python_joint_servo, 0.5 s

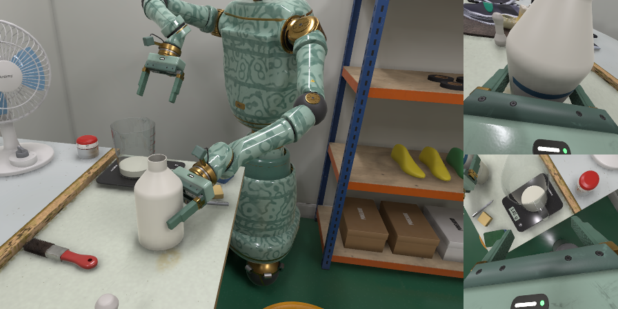R joints 116 5 -106 91 -125 72 -132, 555 82 213, 47 22 -85, 44 -90 1, 110. L joints 56 44 -58 61 -23 -26 -75, 738 449 72, 95 19 -26, 19 -98 -1, 95. Torso joints 258. Camera 985 1006 495, -56 -71 -43, -80 60 4
right.servo_j([2.020, 0.079, -1.850, 1.594, -2.189, 1.256, -2.304])
right.gripper.move(0.110)
left.servo_j([0.972, 0.765, -1.021, 1.060, -0.396, -0.454, -1.302])
left.gripper.move(0.095)
torso.move(0.258)

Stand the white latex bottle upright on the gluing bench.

right.servo_j([2.020, 0.078, -1.850, 1.591, -2.188, 1.256, -2.306])
left.servo_j([0.965, 0.760, -1.016, 1.053, -0.412, -0.450, -1.295])
left.gripper.move(0.090)
